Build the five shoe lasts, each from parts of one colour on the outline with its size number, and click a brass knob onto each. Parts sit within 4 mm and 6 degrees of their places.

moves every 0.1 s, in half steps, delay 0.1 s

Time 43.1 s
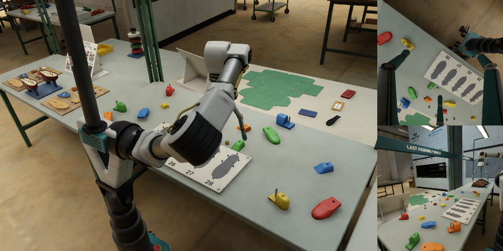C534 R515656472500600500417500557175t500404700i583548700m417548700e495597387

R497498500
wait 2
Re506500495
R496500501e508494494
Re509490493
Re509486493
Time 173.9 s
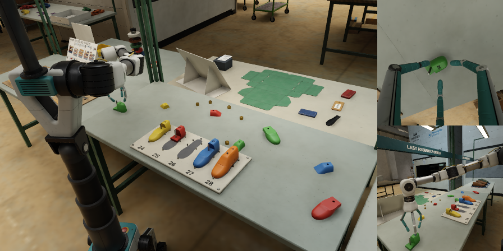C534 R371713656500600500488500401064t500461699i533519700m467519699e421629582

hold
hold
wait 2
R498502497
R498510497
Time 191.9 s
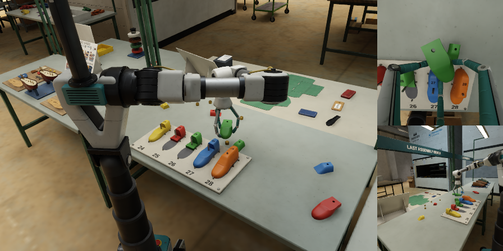C534 R516710544501600500533500406067t500462698i537521700m467520699e555612468

R313496469500546500500
R320498468500544500500
R333498471498540501500
R363502475498534501500
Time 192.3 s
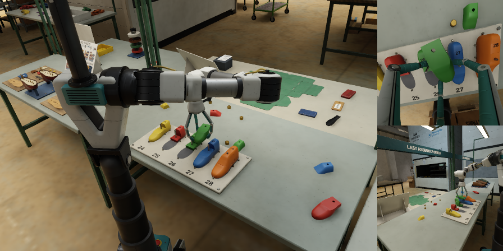C534 R486710539501600500509500400067t500462698i537521700m467520699e552621484

R397506482500526503500t501508499i482491496m513495497
R435514488
R465522491500508500500
R483520495500504500500
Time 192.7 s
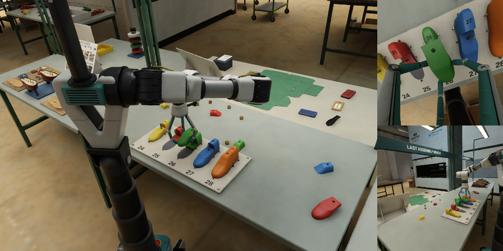C534 R473712537500600500498500400067t500462699i537521700m467520699e548628493

R493516498
hold
hold
hold
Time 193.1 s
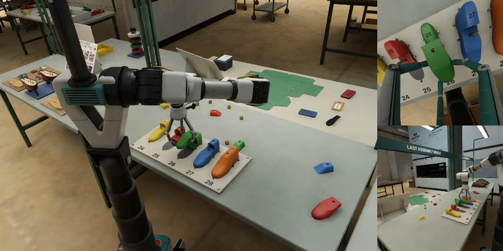C534 R472714537500600500497500400067t500462699i537521699m467520699e548629493

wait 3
R496498498497502500500
hold
R496502498497502500500
R496506498t501507499i481491496m513496498
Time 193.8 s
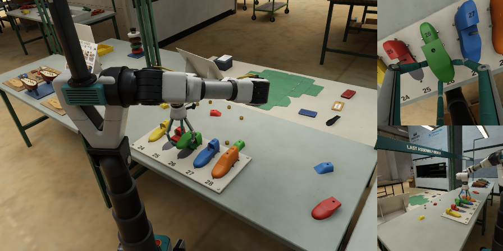C534 R472715537500600498496498400067t500462699i537521699m467520699e548629494

R496510498
R496512498
R496512498
R498512497
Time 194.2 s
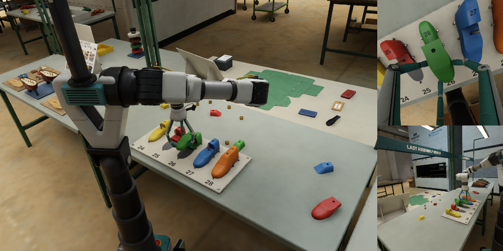C534 R472717536500600498496498400067t500462699i537521699m467520699e547631494

R499512498e502494496
R499512498
R497512500
R497512500
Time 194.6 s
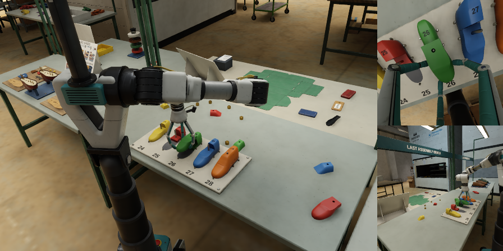C534 R472719536500600498496498400067t500462699i537521699m467520699e547630494

R496512498t501507499m514497497
R496512498
R496512498
R497512500
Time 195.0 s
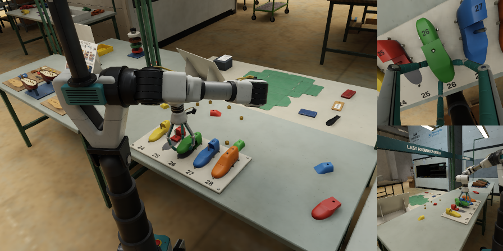C534 R472722536500600498496498400067t500462699i537521699m467521699e547632495

R497512500
R497512500
R497512500
R499512498
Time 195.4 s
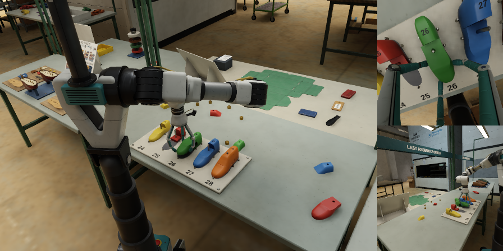C534 R472724537500600498496498400067t500462699i537522699m467521699e546633495

R498512497
R498512497
R497512500
R498512501502502499500
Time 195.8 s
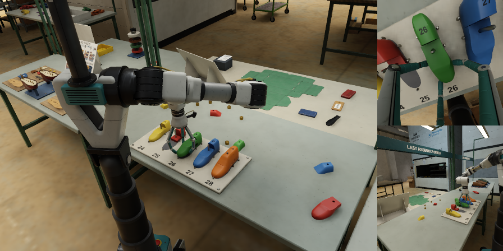C534 R472727537500600498496498400067t500462699i537522699m467521699e546634495

R498512501
R497512500
R496510498502500499500
R496508498
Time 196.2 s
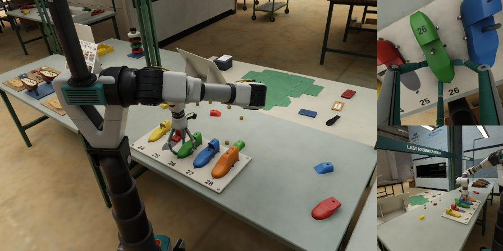C534 R472729537501600498495499400067t500462699i537522699m467521699e546635495

R498506497
R499496498
hold
hold
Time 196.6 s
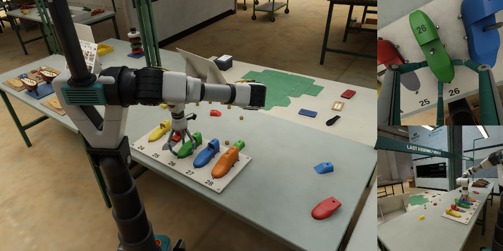C534 R472729537501600499495499400067t500462699i537521699m467520699e546635495

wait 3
R499498498t500504499i489494498m508499499
Rt500501500i498499500m501500500
Rt500499500i501500500m499500500
Rt500498500i501501500m499501500
Rt500498500i501501500m499501500
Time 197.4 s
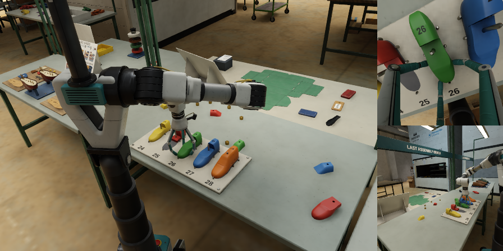C534 R472729537501600499495499400071t500460699i539523699m465521699e546635495

Rt500497500i502501500m498502500
Rt500493500i505503500m494503500
Ri504502500
Rt500495501i501500500
Rm498500501
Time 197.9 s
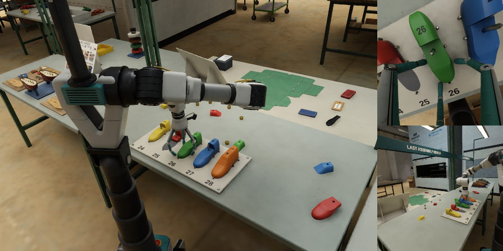C534 R472729537501600499495499400084t500452699i542524699m459524699e546635495

R496496498
R496488498
R499472498
R500444500
R508420501500504500500t500504500i496498500m504498500
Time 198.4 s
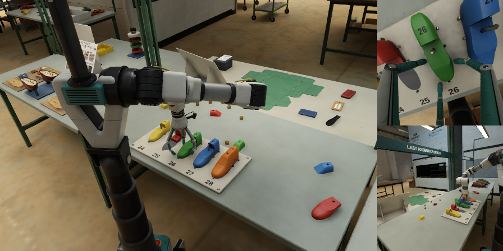C534 R472726537501600499495499400084t500452700i542524699m459524700e546633494

R524404504500512500500t500510500i491495500m509495500
R550408512500522500500t500512500i490494500m510494500
R584430520500536500500t500512500i490494500m511494500
R617456530500550500500t500512500i490494500m511494500
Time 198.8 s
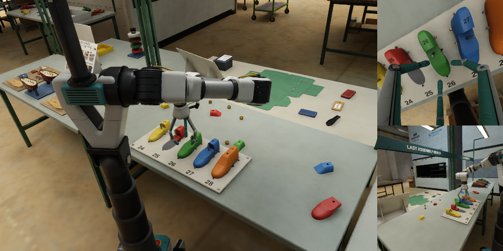C534 R479711539501600499485499401059t500465700i532518699m469518700e550625489

R645478539500562500500t500512500i490494500m511494500
R659494544502568499500t500501500i495497500m501499500
R665508546502570499500t500505499i494497499m506496498
R660524542502568499500t500502500i499500500m502499500
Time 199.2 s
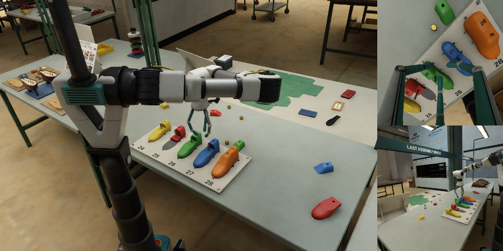C534 R504710546500600499450499413040t500473699i523513699m477513699e554617476

R641544537503560500500t500505500i496498500m504498500
R613560528502548499500t500502500i496498500m503499500
R576568519502532499500t500501500i500500501m501500500
R544560511502518499500t500502500i498499500m503498500
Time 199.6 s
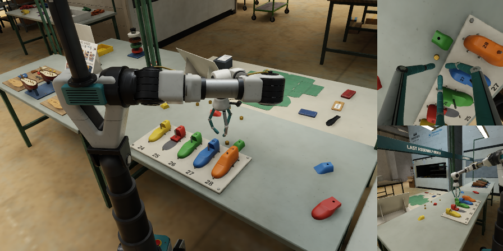C534 R525718551499600499427499432031t500478699i519511699m482511699e554617473

R518542504t500501500i501500500m499500500
R506524501503504498500i499500500
Rt500499500
hold
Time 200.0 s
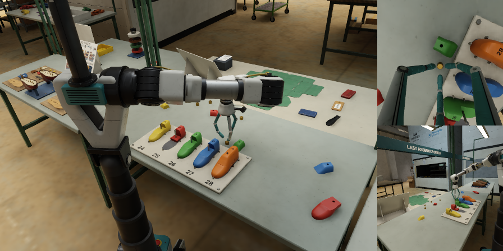C534 R528724552500600500424500435031t500479699i519511700m481511699e554619473

hold
hold
R496500498
R496504498
R496514498e499500508
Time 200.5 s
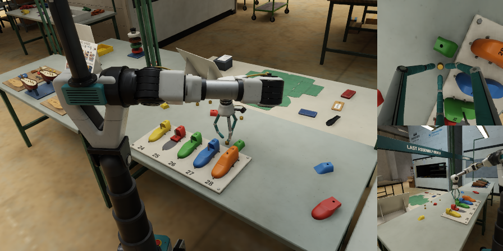C534 R528725552500600501424500435031t500478699i518511700m481511699e554619473

R499524498497498500500
R497532500
R497534500
R498526497500500500500
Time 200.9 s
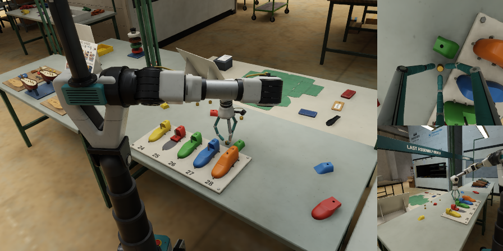C534 R528730552500600499425499434031t500478699i518511700m481511699e554620476

R498516497t500502500i498498500m502499500
Rt500505500i496497500m504498500
R497502500i496497500
Rt500505500i495497500m504498500
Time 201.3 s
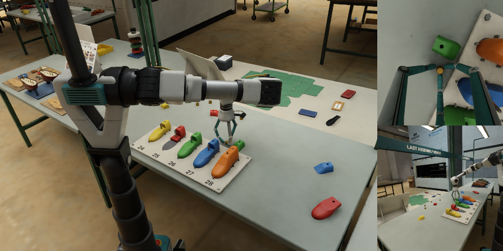C534 R528732552500600499424500434023t500482699i515509700m484509699e553621476

Rt500505500i495497500m503498500
Rt500505500i495497500m503498500
Rt500502499i496498498
Rt500507497i490494495m510494496
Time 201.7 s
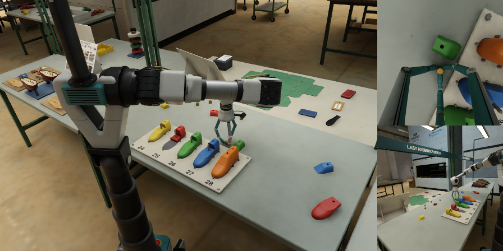C534 R528732552500600499424500434018t500485700i512507700m485509700e553621476

Rt500512495i483490492m517490493
Rt500514495i481489492m519489492
hold
hold
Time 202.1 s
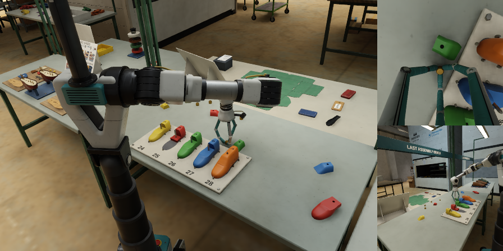C534 R528732552500600499424500434015t500487698i511506699m487508699e553621476

R498496497
R498490497
R498480497
R497452490
R496424478
R493398452
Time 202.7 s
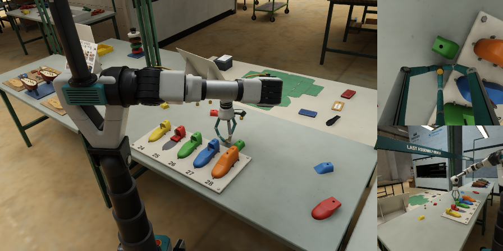C534 R528727551500600500424500435015t500487698i511506699m487508699e554618474

R488388420
R487400383i482491493m519489492
R486422359
R485452347
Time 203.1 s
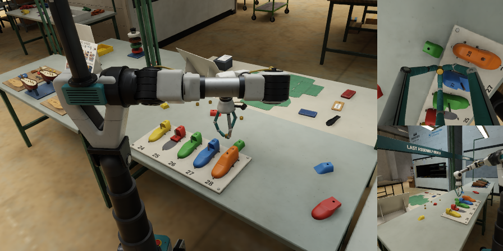C534 R527710535500600500424500435015t500487698i511507699m487508699e555605457

R485476354
R486492381
R488500413e481450436
R492504448e488474461
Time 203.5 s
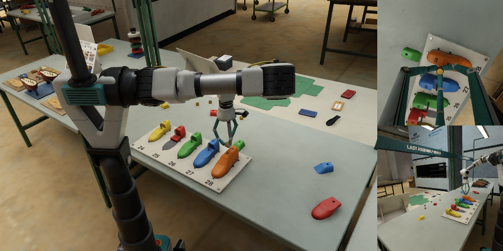C534 R525708514500600500424500435015t500487698i511507699m487508699e552592441

R495508474
hold
R498504497
hold
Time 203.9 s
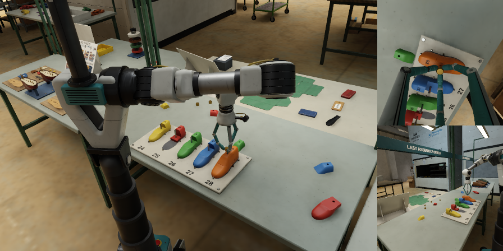C534 R524709511500600500424500434015t500487698i511507699m487508699e551591439

R496500498
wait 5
R497498500
hold
hold
Ri482491493m519488492
R499498498
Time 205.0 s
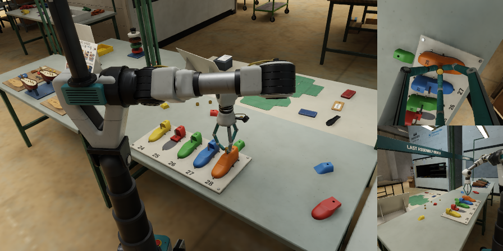C534 R524710511500600500424500434015t500487698i511507699m487508699e551592440

R499500498
R499504498
R499506498
R499508498
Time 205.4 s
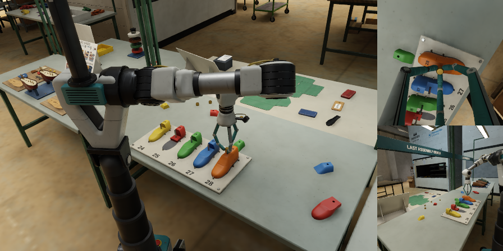C534 R524710511500600500424500434015t500487698i511507699m487508699e551592440

R497508500
R497510500
R497510500502500499500
R497510500
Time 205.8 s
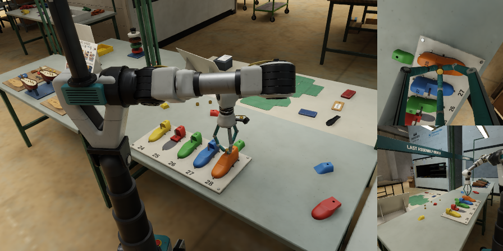C534 R525712511500600499424500435015t500487698i511507699m487508699e552593441

R497508500
R497508500t500508498i488494496m514491494
R497506500
R497498500i487494496m515491494
